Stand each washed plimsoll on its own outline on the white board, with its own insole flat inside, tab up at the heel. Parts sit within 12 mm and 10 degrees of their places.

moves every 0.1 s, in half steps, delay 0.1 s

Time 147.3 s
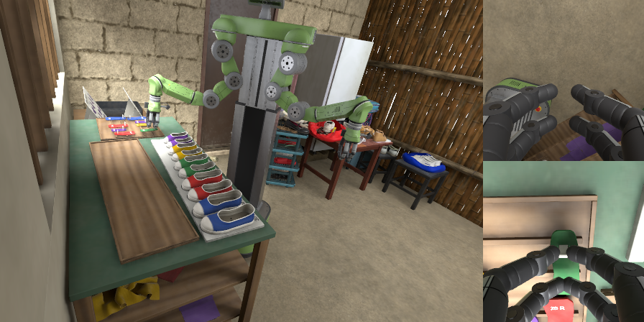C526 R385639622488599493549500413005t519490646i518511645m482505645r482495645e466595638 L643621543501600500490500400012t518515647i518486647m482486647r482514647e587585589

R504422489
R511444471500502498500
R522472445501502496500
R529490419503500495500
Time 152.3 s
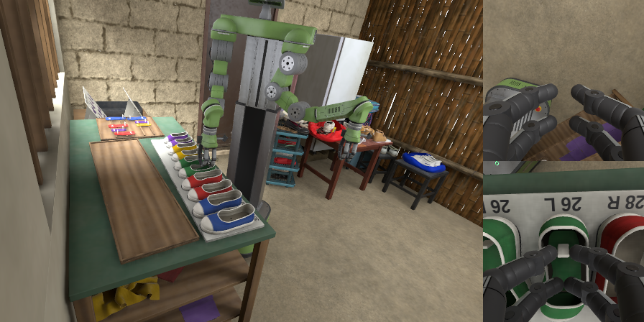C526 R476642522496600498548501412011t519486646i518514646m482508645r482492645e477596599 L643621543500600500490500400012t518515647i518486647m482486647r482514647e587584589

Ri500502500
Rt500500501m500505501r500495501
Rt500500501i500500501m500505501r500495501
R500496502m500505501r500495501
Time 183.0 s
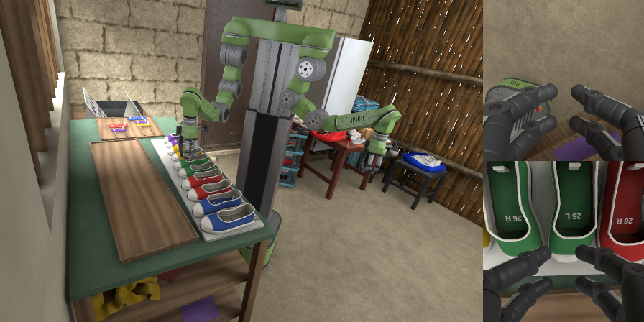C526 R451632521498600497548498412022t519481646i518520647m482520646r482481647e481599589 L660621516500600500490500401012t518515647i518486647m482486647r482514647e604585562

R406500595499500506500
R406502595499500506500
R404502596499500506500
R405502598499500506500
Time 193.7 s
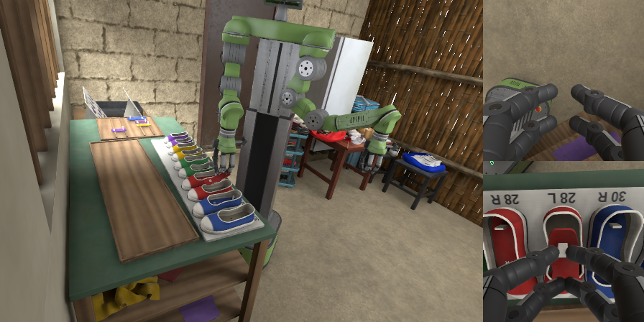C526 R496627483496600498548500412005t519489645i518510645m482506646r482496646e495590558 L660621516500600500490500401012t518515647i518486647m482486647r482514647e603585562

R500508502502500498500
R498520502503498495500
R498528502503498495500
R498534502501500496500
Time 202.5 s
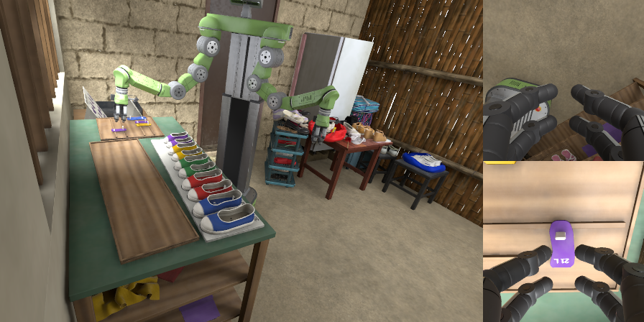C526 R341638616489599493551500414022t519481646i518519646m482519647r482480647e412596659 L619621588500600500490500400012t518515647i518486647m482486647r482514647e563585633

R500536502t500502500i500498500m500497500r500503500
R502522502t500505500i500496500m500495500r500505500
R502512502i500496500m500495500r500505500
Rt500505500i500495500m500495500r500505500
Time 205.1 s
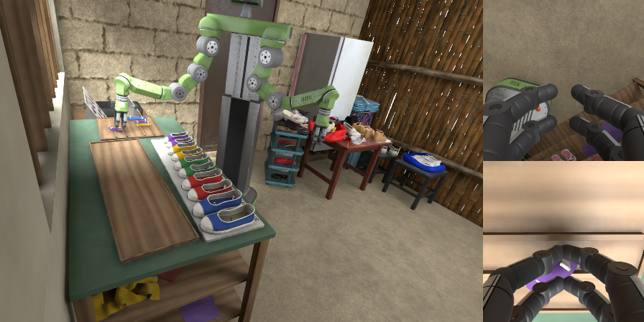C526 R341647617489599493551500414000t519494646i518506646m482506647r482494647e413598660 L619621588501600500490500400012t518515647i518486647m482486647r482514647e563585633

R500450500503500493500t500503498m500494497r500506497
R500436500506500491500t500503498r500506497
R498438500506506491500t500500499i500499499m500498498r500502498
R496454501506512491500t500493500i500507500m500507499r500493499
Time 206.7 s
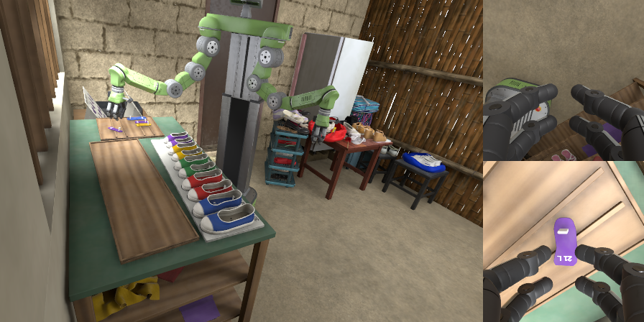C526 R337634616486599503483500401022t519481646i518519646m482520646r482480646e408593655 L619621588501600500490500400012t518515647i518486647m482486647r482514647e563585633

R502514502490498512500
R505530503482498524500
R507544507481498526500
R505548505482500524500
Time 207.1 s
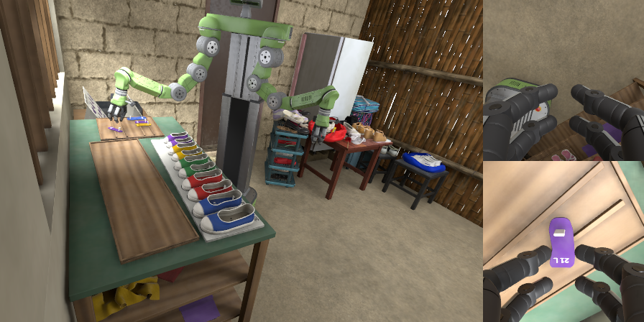C526 R337640616473596493485489402022t519481646i518519646m482520646r482480646e416600661 L619621588501600500490500400012t518515647i518486647m482486647r482514647e563585634

R503544504489500514500
R500534502t500502500i500498500m500498500r500502500
R500522500t500504500i500495500m500496500r500504500
R500514500m500496500r500504500
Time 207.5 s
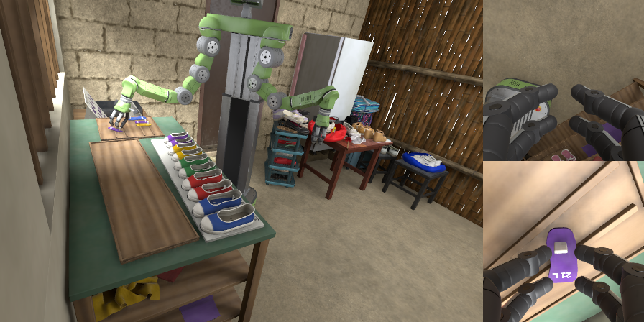C526 R337647616468594488486483402020t519482646i518518646m482519646r482481646e421604664 L620621588500600500490500400012t518515647i518486647m482486647r482514647e563585633

Rt500504500i500495500m500496500r500504500
Rt500504500i500495500m500496500r500504500
Rt500504500i500495500m500496500r500504500
Rt500499500i500500499m500496500r500504500
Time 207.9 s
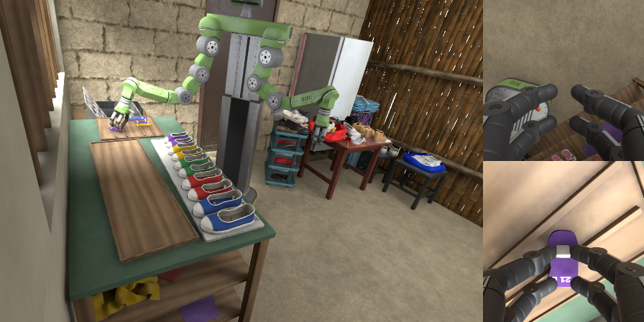C526 R337649616467594488486483402011t519486647i518514647m482514646r482486646e422604664 L619621588501600500490500400012t518515647i518486647m482486647r482514647e563585633

Ri500500499m500496500r500504500
R500500502m500496500r500504500
Rm500495500r500505500
Rm500495500r500505500
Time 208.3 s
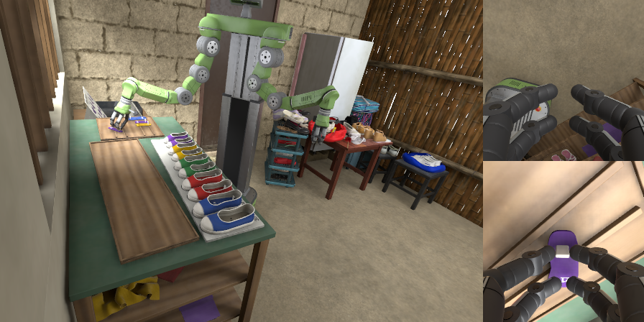C526 R337649616467594488486483402013t519485646i518514646m482509646r482491646e422604664 L619621588501600500490500400012t518515647i518486647m482486647r482514647e563585633

Rm500495500r500505500
Rt500506498i500492497m500493497r500507497
Rt500512495i500483493m500485491r500515491
R500498502t500517493i500477489m500478487r500522487
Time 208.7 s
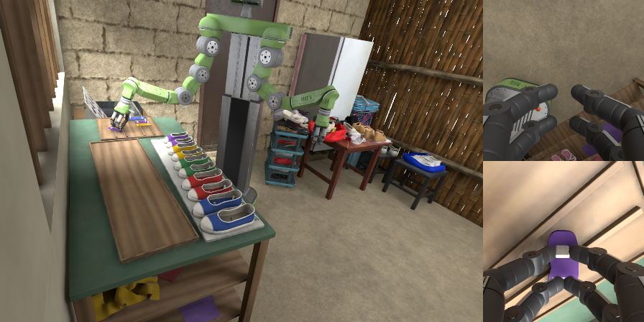C526 R337649616467594488486483402009t519487646i518512646m482506646r482494646e422604664 L619621588501600500490500400012t518515647i518486647m482486647r482514647e563585633

R500494502
R500478502i500479490m500480489r500520489
R500458502t500514494
R500430502
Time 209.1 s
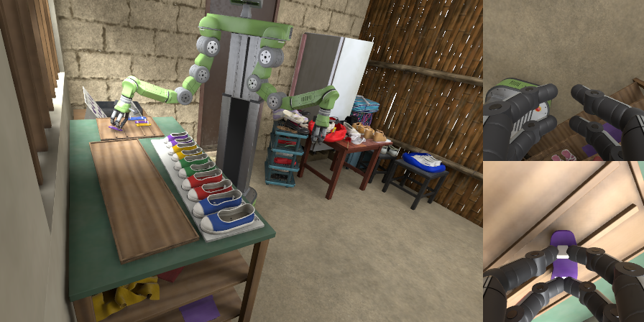C526 R337646616467594488486483402006t519488646i518511645m482505645r482495645e421604664 L619621588501600500490500400012t518515647i518486647m482486647r482514647e563585633

R502412502
R512420498500498498500
R527444493501494496500
R553470488503490493500
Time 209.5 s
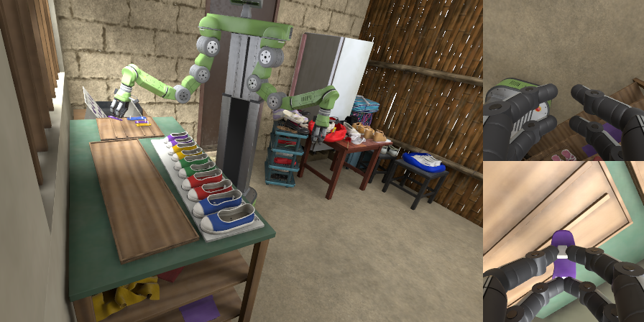C526 R339630616468594488487483402005t519489646i518510645m482505645r482495645e419601662 L619621588501600500490500400012t518515647i518486647m482486647r482514647e563585633

R578488481504484489500
R597498477504480487500
R611500473506478487500
R617500471506476487500
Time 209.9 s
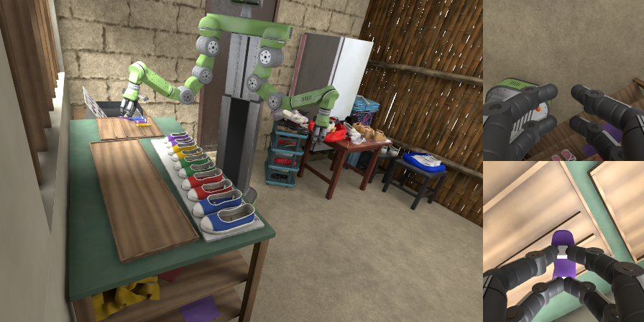C526 R360627611478597487500487401005t519489646i518510645m482505645r482495645e427603662 L619621588501600500490500400012t518515647i518486647m482486647r482514647e563585633

R616500470505476485500
R616500470507476484500
R616500470509476484500
R617500471510476486500
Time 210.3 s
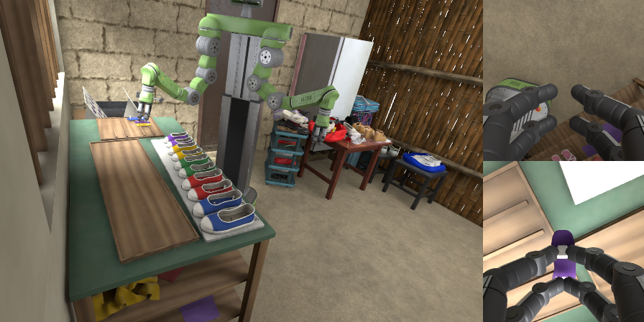C526 R382627605488599488515490402005t519489646i518510645m482505645r482495645e433603663 L620621588501600500490500400012t518515647i518486647m482486647r482514647e563585633

R617502471508476486500
R617504471508474486500
R617504471510476486500
R617504471512476488500
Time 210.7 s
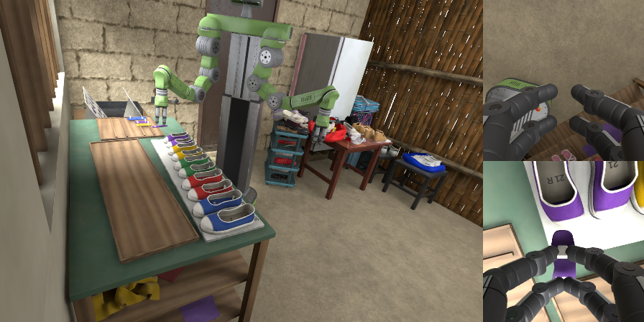C526 R411628597500600495533495406005t519489646i518510645m482505645r482495645e442597664 L620621588501600500490500400012t518515647i518486647m482486647r482514647e563585633

R613504472510476488500
R603504474508478488500
R590504479508482490500
R564504486507486493500
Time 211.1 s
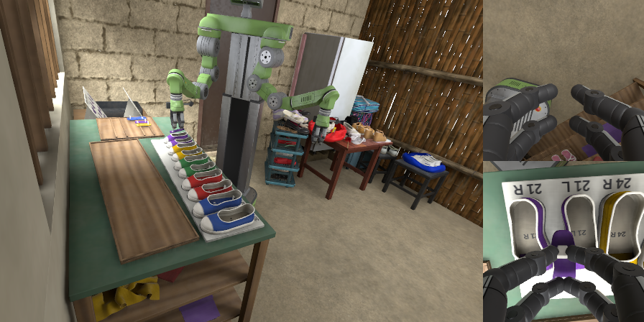C526 R433629592507600503548500412005t519489646i518510645m482505645r482495645e447591661 L620621587500600500490500400012t518515647i518486647m482486647r482514647e563585633

R537504493503492495500
R516502497
hold
hold
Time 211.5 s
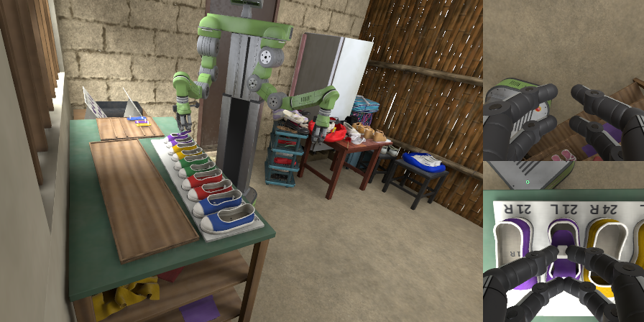C526 R439630590508600505551500414005t519489646i518510645m482505645r482495645e448591659 L620621588500600500490500400012t518515647i518486647m482486647r482514647e563585633

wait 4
R498500502
hold
hold
R498508502498498502500
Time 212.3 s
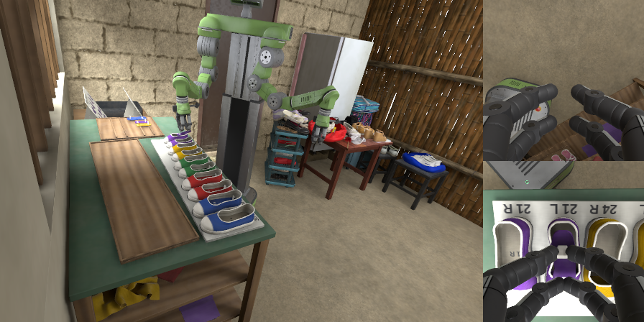C526 R438630590509600505551500414005t519489646i518510645m482505645r482495645e448591659 L620621588500600500490500400012t518515647i518486647m482486647r482514647e563585633

R500516502
R500524500498500502500e503512504
R498530500498500502500e502508508
R498534502e502510510
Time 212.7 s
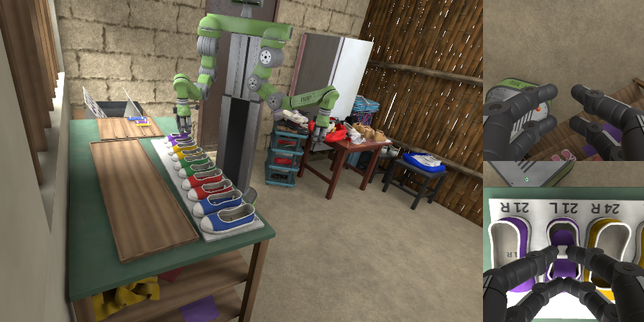C526 R438633590507600504551500414005t519489646i518510645m482505645r482495645e448593660 L620621588500600500490500400012t518515647i518486647m482486647r482514647e563585633

R500532502e502510508
R500528502e501512506
R499524504t500510495i500486493m500484492r500516492
R501516504497500505500t500503499i500495498m500495498r500505498
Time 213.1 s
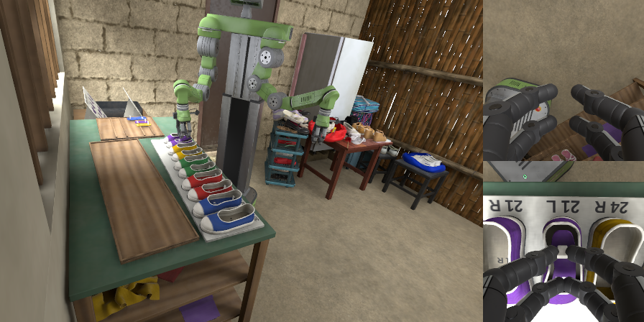C526 R438640590506600504552500414005t519489646i518510645m482505645r482495645e448595661 L620621588500600500490500400012t518515647i518486647m482486647r482514647e563585633

R501508504494500509500t500499500i500501500m500501500r500499500
R503504504495500507500t500499500i500501500m500501500r500499500
R501500504t500499500i500501500m500502500r500498500
Rt500498500i500502500
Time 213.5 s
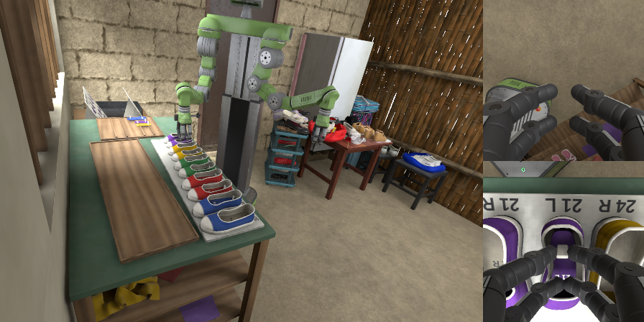C526 R439643590502600501551500414009t519487646i518512646m482507646r482493646e449597664 L620621588500600500490500400012t518515647i518486647m482486647r482514647e563585633

Rt500497500i500502500m500502500r500498500
hold
Rt500499500m500505500r500495500
Rm500506500r500494500
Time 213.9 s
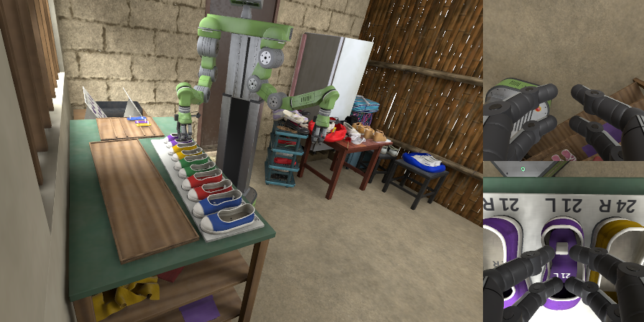C526 R439643590502600501551500414014t519484646i518514646m482509646r482491646e449597664 L620621587500600500490500400012t518515647i518486647m482486647r482514647e563585633

Rt500501500
R498496502i500501500
R498478502m500502500r500498500
R496460503498500500500t500497500i500504500m500504500r500496500
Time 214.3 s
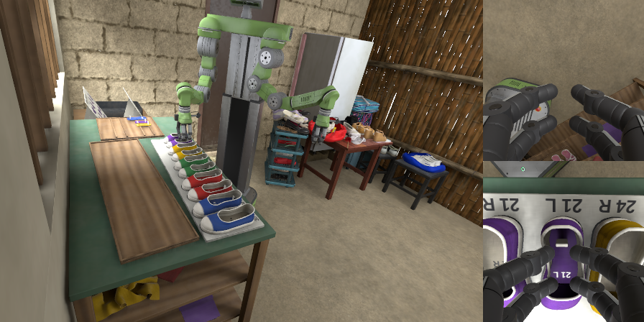C526 R439642590502600501552500414014t519484646i518514646m482514646r482486646e449597664 L620621588500600500490500400012t518515647i518486647m482486647r482514647e563585633

R487452507i500504501m500505501r500495501
R472454512500500502500t500497501i500504501
R447470522500502502500e491476508
R423490533498502502500m500501500r500499500e487486517
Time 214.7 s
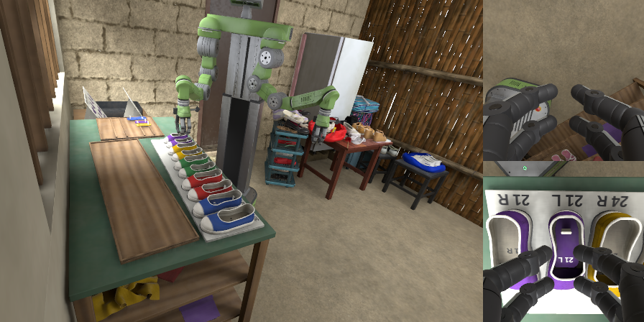C526 R436633591501600500552500414020t519482646i518518647m482519647r482481647e449593663 L620621588500600500490500400012t518515647i518486647m482486647r482514647e563585633

R403500545498502502500e486492523
R390500554
R390500562499504504500
R393500569499504506500
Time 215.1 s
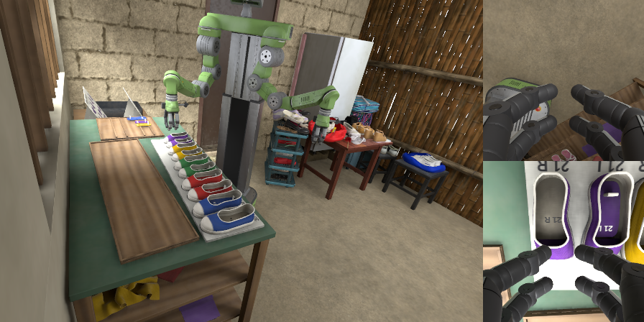C526 R416632600501600499550499414022t519481647i518519647m482520647r482480647e446591668 L620621587500600500490500400012t518515647i518486647m482486647r482514647e563584633

R398498575497502507500
R401498578497502507500
R404500586499504506500
R409500589500504508500
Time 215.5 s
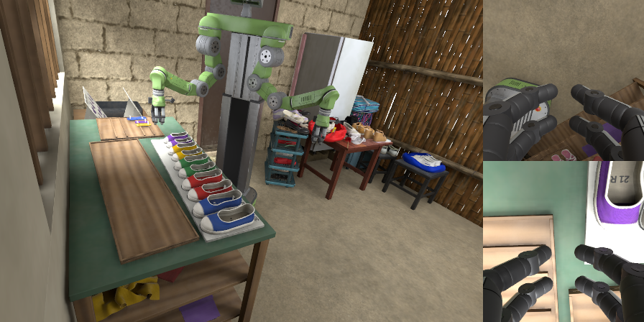C526 R394632615497600497548499413022t519481647i518519647m482520647r482480647e443591673 L620621588500600500490500400012t518515647i518486647m482486647r482514647e563584633

R414502594498502509500
R419504599497502507500
R426504604499502506500
R433506605500502508500
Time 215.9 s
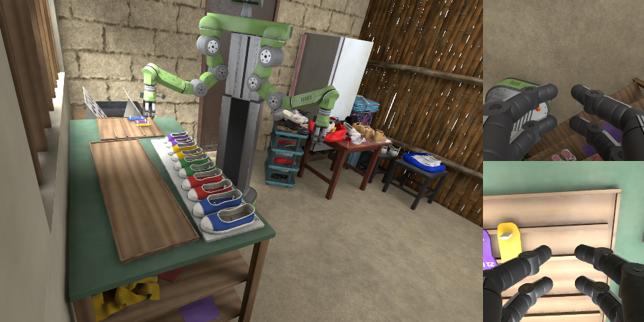C526 R375632635493600495547499412022t519481647i518519647m482520647r482480647e442592677 L620621588500600500490500400012t518515647i518486647m482486647r482514647e563584633

R441506597499504506500
R451506585499504506500
R467506561
R481506538
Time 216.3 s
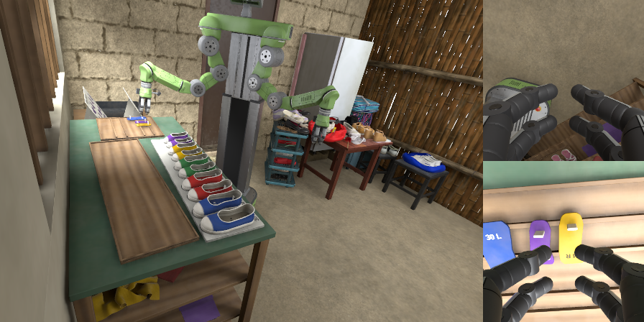C526 R362634657489599494545499411022t519481647i518519647m482520647r482480647e440593681 L620621588500600500490500400012t518515647i518486647m482486647r482514647e563584633

R491502518500500502500
hold
hold
R500500502
